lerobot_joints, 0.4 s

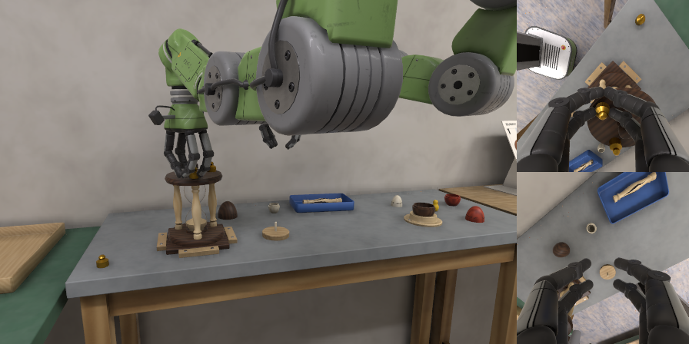R joints -2 16 74 23 121 147 -92, 592 -175 227, 0 1 -100, -82 -58 0, 32, tips 19 -24 146, 18 24 146, -18 24 146, -18 -23 146. L joints -8 4 73 36 61 -148 -94, 556 126 188, 0 0 -100, 95 30 0, 0, tips 18 8 144, 18 -6 143, -18 -17 146, -18 17 146. Torso joints 819. Base. Camera -131 440 334, 79 -58 -20, -60 -80 -1
{"right_j1.pos": -2.4, "right_j2.pos": 15.5, "right_j3.pos": 74.1, "right_j4.pos": 22.7, "right_j5.pos": 121.3, "right_j6.pos": 146.8, "right_j7.pos": -91.9, "right_grip.pos": 26, "right_thumb_x.pos": 18.5, "right_thumb_y.pos": -23.9, "right_thumb_z.pos": 146.3, "right_index_x.pos": 18.4, "right_index_y.pos": 24.3, "right_index_z.pos": 146.0, "right_middle_x.pos": -18.4, "right_middle_y.pos": 23.5, "right_middle_z.pos": 146.4, "right_ring_x.pos": -18.4, "right_ring_y.pos": -23.4, "right_ring_z.pos": 146.3, "left_j1.pos": -8.5, "left_j2.pos": 3.9, "left_j3.pos": 73.4, "left_j4.pos": 35.6, "left_j5.pos": 60.7, "left_j6.pos": -148.5, "left_j7.pos": -93.7, "left_grip.pos": 0, "left_thumb_x.pos": 18.5, "left_thumb_y.pos": 7.8, "left_thumb_z.pos": 143.6, "left_index_x.pos": 18.4, "left_index_y.pos": -5.7, "left_index_z.pos": 142.7, "left_middle_x.pos": -18.4, "left_middle_y.pos": -17.1, "left_middle_z.pos": 146.1, "left_ring_x.pos": -18.4, "left_ring_y.pos": 16.9, "left_ring_z.pos": 145.9, "t1.pos": 818.5, "forward.pos": 0.0, "left.pos": 0.0, "turn_left.pos": 0.0}

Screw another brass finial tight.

{"right_j1.pos": -2.4, "right_j2.pos": 15.4, "right_j3.pos": 74.3, "right_j4.pos": 22.4, "right_j5.pos": 121.5, "right_j6.pos": 146.5, "right_j7.pos": -91.7, "right_grip.pos": 26, "right_thumb_x.pos": 18.5, "right_thumb_y.pos": -24.6, "right_thumb_z.pos": 146.4, "right_index_x.pos": 18.4, "right_index_y.pos": 24.2, "right_index_z.pos": 146.0, "right_middle_x.pos": -18.4, "right_middle_y.pos": 23.0, "right_middle_z.pos": 146.3, "right_ring_x.pos": -18.4, "right_ring_y.pos": -23.5, "right_ring_z.pos": 146.2, "left_j1.pos": -8.2, "left_j2.pos": 5.8, "left_j3.pos": 70.2, "left_j4.pos": 37.7, "left_j5.pos": 62.0, "left_j6.pos": -149.9, "left_j7.pos": -109.5, "left_grip.pos": 15, "left_thumb_x.pos": 18.4, "left_thumb_y.pos": 20.9, "left_thumb_z.pos": 145.7, "left_index_x.pos": 18.4, "left_index_y.pos": -19.8, "left_index_z.pos": 145.7, "left_middle_x.pos": -18.4, "left_middle_y.pos": -20.2, "left_middle_z.pos": 146.1, "left_ring_x.pos": -18.4, "left_ring_y.pos": 19.8, "left_ring_z.pos": 145.8, "t1.pos": 818.9, "forward.pos": 0.0, "left.pos": 0.0, "turn_left.pos": 0.0}
